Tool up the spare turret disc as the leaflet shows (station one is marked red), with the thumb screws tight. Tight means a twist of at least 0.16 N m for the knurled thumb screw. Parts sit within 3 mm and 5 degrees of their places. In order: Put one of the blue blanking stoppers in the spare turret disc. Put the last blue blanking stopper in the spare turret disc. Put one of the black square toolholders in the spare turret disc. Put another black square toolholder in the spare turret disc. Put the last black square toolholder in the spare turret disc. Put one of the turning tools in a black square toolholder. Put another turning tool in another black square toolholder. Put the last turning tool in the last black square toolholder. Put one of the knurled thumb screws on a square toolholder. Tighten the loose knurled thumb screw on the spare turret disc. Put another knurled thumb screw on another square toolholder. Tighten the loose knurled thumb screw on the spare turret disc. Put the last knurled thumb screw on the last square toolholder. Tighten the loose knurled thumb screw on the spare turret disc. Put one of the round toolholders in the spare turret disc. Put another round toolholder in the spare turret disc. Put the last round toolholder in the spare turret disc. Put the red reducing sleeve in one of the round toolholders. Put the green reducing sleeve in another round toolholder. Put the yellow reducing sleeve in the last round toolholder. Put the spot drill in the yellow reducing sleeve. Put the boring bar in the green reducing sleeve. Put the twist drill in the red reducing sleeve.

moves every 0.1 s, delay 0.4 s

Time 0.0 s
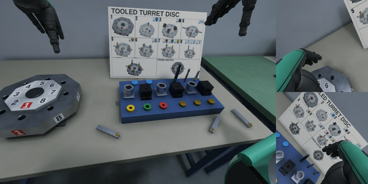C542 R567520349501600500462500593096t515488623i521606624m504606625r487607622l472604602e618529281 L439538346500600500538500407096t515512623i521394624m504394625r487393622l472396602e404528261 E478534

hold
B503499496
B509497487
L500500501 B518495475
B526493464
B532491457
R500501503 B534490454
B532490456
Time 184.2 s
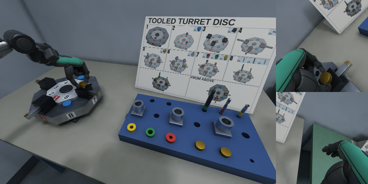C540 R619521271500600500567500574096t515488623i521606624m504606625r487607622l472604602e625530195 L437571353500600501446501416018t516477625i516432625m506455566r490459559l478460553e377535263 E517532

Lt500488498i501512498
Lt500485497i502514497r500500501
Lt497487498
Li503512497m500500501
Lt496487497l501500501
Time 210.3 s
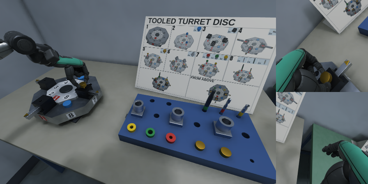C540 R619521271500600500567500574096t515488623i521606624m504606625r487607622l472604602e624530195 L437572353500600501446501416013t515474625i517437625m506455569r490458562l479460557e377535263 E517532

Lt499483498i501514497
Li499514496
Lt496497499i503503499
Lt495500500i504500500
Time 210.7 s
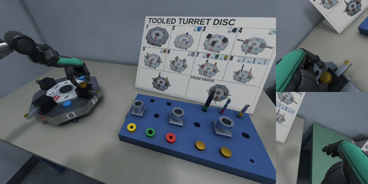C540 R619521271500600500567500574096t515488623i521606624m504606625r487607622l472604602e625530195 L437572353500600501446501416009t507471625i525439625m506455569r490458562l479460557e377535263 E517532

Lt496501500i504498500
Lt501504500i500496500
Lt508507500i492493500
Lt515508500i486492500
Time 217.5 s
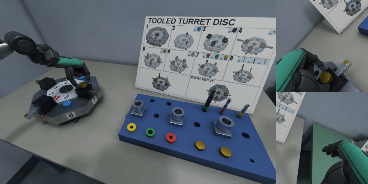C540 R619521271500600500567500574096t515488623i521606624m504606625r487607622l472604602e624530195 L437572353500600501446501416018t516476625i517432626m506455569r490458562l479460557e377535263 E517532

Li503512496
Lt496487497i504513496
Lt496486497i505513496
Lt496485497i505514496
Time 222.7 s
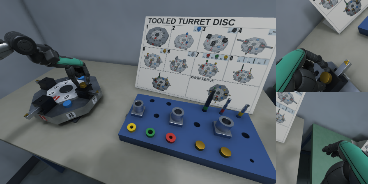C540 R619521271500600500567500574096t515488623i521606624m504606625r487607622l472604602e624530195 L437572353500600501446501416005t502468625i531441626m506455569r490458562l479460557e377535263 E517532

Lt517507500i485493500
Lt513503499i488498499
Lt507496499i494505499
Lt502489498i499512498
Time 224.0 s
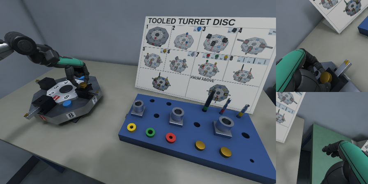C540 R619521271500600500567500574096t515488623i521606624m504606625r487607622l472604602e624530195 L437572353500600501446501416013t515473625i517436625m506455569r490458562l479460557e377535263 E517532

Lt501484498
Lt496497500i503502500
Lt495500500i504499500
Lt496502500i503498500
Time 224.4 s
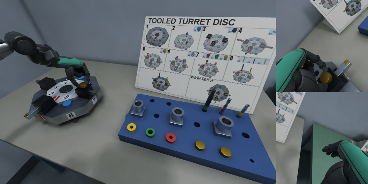C540 R619521271500600500567500574096t515488623i521606624m504606625r487607622l472604602e624530195 L437572353500600501446501416008t506470625i527440626m506455569r490458562l479460557e377535263 E517532

Lt502505500i499495500
Lt510508500i491492500
Lt516508500i485492500
Lt515506499i485495499
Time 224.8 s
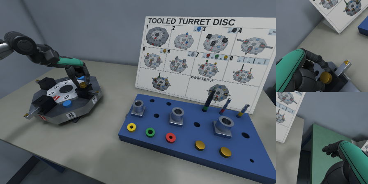C540 R619521271500600500567500574096t515488623i521606624m504606625r487607622l472604602e624530195 L437572353500600501446501416005t500468625i532441626m506455569r490458562l479460557e377535263 E517532

Lt509499499i491502499
Lt504491498i498509498
Lt501486498i501514498
Lt498487498i502513498
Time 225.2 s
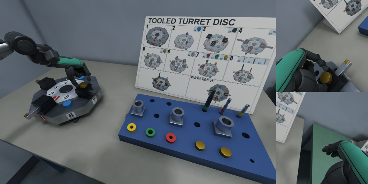C540 R619521271500600500567500574096t515488623i521606624m504606625r487607622l472604602e624530195 L437572353500600501446501416017t512476625i521432626m506455569r490458562l479460557e377535263 E517532

Li502512497
Lt497487497i504512496
Lt496486497
Lt496485497i505513496
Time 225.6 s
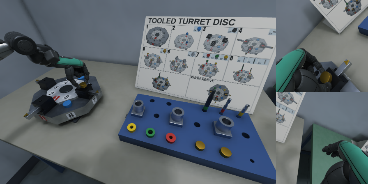C540 R619521271500600500567500574096t515488623i521606624m504606625r487607622l472604602e625530195 L437572353500600501446501416013t517474625i515436625m506455569r490458562l479460557e377535263 E517532

Lt496484497i504513496
Lt497483497i503514496
Lt499483498i501515497
hold
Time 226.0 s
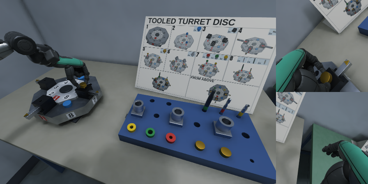C540 R619521271500600500567500574096t515488623i521606624m504606625r487607622l472604602e625530195 L437572353500600501446501416012t513473625i519437625m506455569r490458562l479460557e377535263 E517532

Lt496496500i503503500
Lt495499499i504500499
Lt495500499i504498499
Lt499503500i501497500
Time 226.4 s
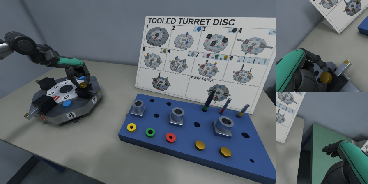C540 R619521271500600500567500574096t515488623i521606624m504606625r487607622l472604602e624530195 L437572353500600501446501416007t505469625i528440626m506455569r490458562l479460557e377535263 E517532

Lt507507500i495493500
Lt514509500i487492500
Lt517507500i485494500
L500500500t512502500i489499500
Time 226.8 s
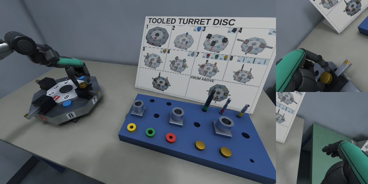C540 R619521271500600500567500574096t515488623i521606624m504606625r487607622l472604602e625530195 L437572353500600501446501416005t499468624i532440625m506455569r490458562l479460557e377535263 E517532

Lt506494499i495507499
Lt502487498i500513498
Lt500485497i501514497
Lt497487497i502512497
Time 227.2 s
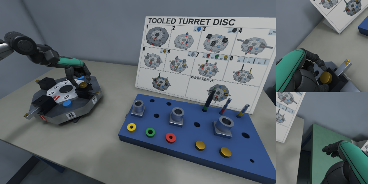C540 R619521271500600500567500574096t515488623i521606624m504606625r487607622l472604602e624530195 L437572353500600501446501416018t515477625i518432625m506455569r490458562l479460557e377535263 E517532

Li503512496
Lt496487497i504512496
Lt496486497i505513496
Lt496485497i505513496
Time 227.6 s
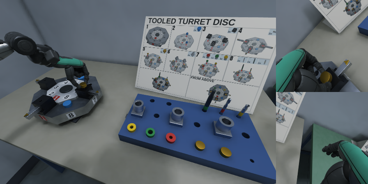C540 R619521271500600500567500574096t515488623i521606624m504606625r487607622l472604602e625530195 L437572353500600501446501416013t517473625i515436625m506455569r490458562l479460557e377535263 E517532

Lt496484498i504514497
Lt498483498i502515497
Lt500483498
Lt502484498i498514496
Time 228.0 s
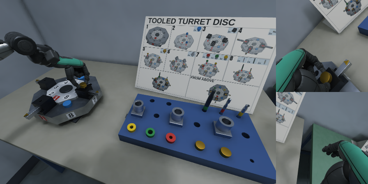C540 R619521271500600500567500574096t515488623i521606624m504606625r487607622l472604602e624530195 L437572353500600501446501416012t512473625i521437625m506455569r490458562l479460557e377535263 E517532

Lt496498499i503501499
Lt495501499i504498499
Lt497502500
Lt503506500i497494500
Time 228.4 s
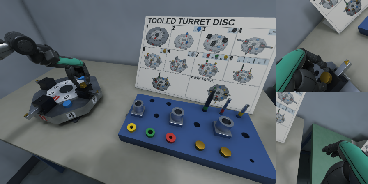C540 R619521271500600500567500574096t515488623i521606624m504606625r487607622l472604602e624530195 L437572353500600501446501416006t504469625i529441626m506455569r490458562l479460557e377535263 E517532

Lt511508500i490492500
Lt516507500i485493500
Lt514504500i487497500
Lt508497499i492504499
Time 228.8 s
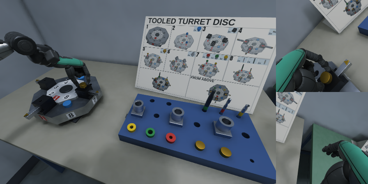C540 R619521271500600500567500574096t515488623i521606624m504606625r487607622l472604602e625530195 L437572353500600501446501416007t499469625i533439625m506455569r490458562l479460557e377535263 E517532

Lt503490498i498511498
Lt501486497i501514497
Lt498487498i502512498
hold
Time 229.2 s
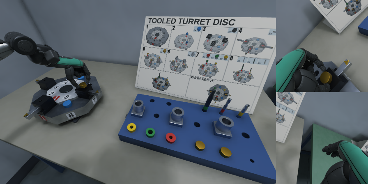C540 R619521271500600500567500574096t515488623i521606624m504606625r487607622l472604602e624530195 L437572353500600501446501416018t516476625i517432625m506455569r490458562l479460557e377535263 E517532

Lt497487498i503512497
Lt497487497i503512496
Lt497486497i504512496
Lt497486497i503513496
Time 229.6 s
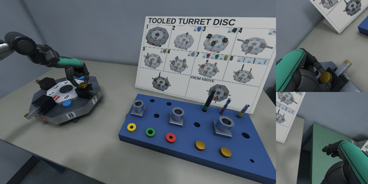C540 R619521271500600500567500574096t515488623i521606624m504606625r487607622l472604602e625530195 L437572353500600501446501416013t517473625i516436625m506455569r490458562l479460557e377535263 E517532

Lt497485497i503513496
Li502513496
hold
Lt498499500i502501500
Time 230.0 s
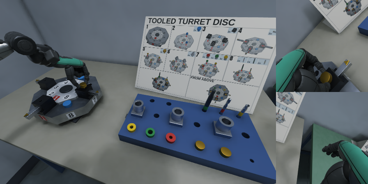C540 R619521271500600500567500574096t515488623i521606624m504606625r487607622l472604602e624530195 L437572353500600501446501416012t513473625i519437625m506455569r490458562l479460557e377535263 E517532

Lt497502500i502498500
Lt497503500i502496500
Lt501503500i500496500
Lt506504500i495496500
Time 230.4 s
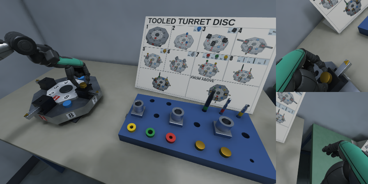C540 R619521271500600500567500574096t515488623i521606624m504606625r487607622l472604602e624530195 L437572353500600501446501416010t508471625i524438625m506455569r490458562l479460557e377535263 E517532

Lt510503500i491497500
Lt510502500i490499500
Lt506498499i494503499
Lt503492498i498509498
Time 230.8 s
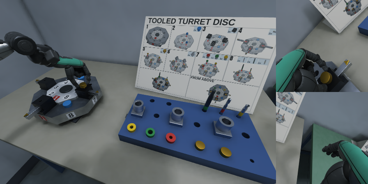C540 R619521271500600500567500574096t515488623i521606624m504606625r487607622l472604602e625530195 L437572353500600501446501416015t507475625i526434626m506455569r490458562l479460557e377535263 E517532

Lt501486497i501514497
Lt498486498i502513498
hold
L500500500i502512497
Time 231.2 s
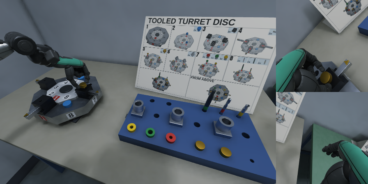C540 R619521271500600500567500574096t515488623i521606624m504606625r487607622l472604602e624530195 L437572353500600501446501416016t517476625i515433625m506455569r490458562l479460557e377535263 E517532

Lt498488497
Li502512496
Lt498487497i503512496
hold
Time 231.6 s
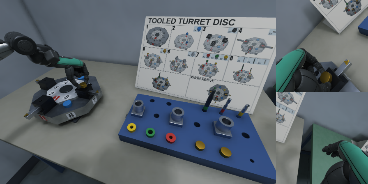C540 R619521271500600500567500574096t515488623i521606624m504606625r487607622l472604602e624530195 L437572353500600501446501416013t516473625i516436626m506455569r490458562l479460557e377535263 E517532

Lt498487497
hold
Lt502487497i501511497
Lt502492498i501506498
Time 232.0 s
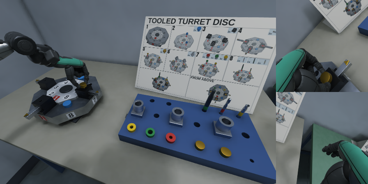C540 R619521271500600500567500574096t515488623i521606624m504606625r487607622l472604602e624530195 L437572353500600501446501416013t515473625i517437625m506455569r490458562l479460557e377535263 E517532

Lt501500499i501499499
Lt500504500i501495500
Li500496500
Li499497500
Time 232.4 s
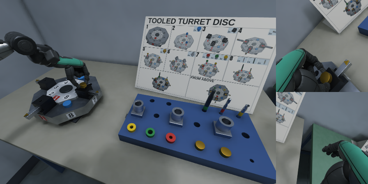C540 R619521271500600500567500574096t515488623i521606624m504606625r487607622l472604602e624530195 L437572353500600501446501416013t514473625i518436626m506455569r490458562l479460557e377535263 E517532

Lt501501500i498499500
Lt502501500
Lt499500500i500499500
Lt500499500i499499500m500501503r500500502l500501501
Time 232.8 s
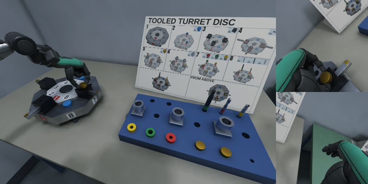C540 R619521271500600500567500574096t515488623i521606624m504606625r487607622l472604602e624530195 L437572353500600501446501416019t514477625i518432625m506455569r490458562l479460557e377535263 E517532

Li498499500m500501505l500501503
Lr500500502
L500495500
L500488500r500501501
L500486499
Lr500501501
